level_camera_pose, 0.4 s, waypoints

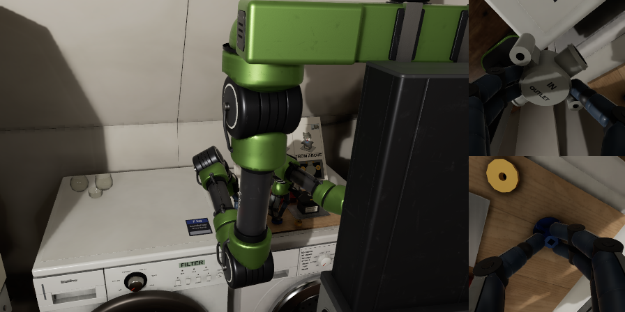R 182 735 1176, -6 100 -6, -68 -8 -73, 5, tips 0 -10 145, 12 12 146, -12 13 146. L 10 678 1047, 15 98 -9, 51 0 86, 48, tips 0 32 145, 12 -33 147, -12 -33 147. Base. Camera 772, 1 40 92, 100 -3 0
R546684544494600494432492427005t500500500i500500500m500500500 L503669512515598491551500586048t500500500i500500500m500500500 B500500500

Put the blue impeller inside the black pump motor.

R546682544494600494432492427000t500506497i500494498m500496498 L503668512514599492550500586033t500492499i500506499m500507499
